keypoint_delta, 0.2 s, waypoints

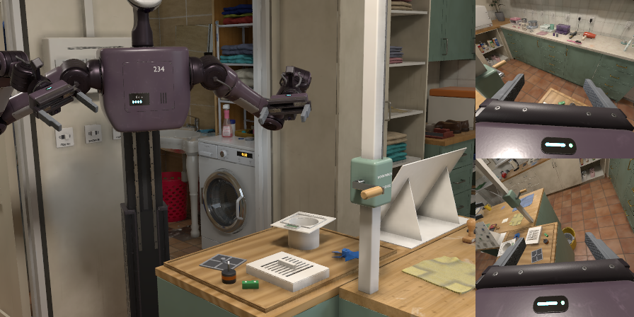R -425 176 1483, 76 48 -44, -61 30 -73, 110. L 122 209 1608, -27 32 -91, -95 8 31, 110. Base. Camera 648, 0 20 98, 100 2 0

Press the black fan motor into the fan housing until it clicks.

R500500501 L497504498539502488464508513 B500500500
